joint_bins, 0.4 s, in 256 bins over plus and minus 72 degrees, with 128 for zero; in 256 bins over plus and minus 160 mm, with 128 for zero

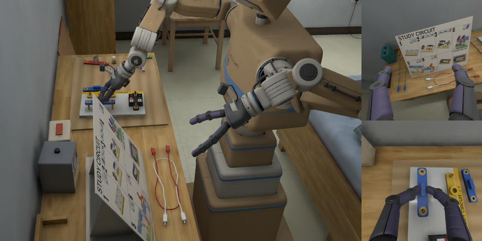R joints 106 -1 -117 77 -64 -19 -97, 570 -105 76, 59 -9 -80, -9 -100 4, 8, tips 0 -9 145, 0 15 147. L joints 68 128 -28 144 -50 13 -145, 324 444 327, 81 -4 -58, -14 -98 -12, 126, tips 0 75 146, 0 -74 147. Torso joints 398. Base. Camera 528 1270 1016, -15 -78 -60, -99 15 5

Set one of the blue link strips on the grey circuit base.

127 127 127 127 128 127 128 0 128 128 128 128 128 128 128 128 128 128 128 128 128 255 128 128 128 128 128 128 128 128 128 128
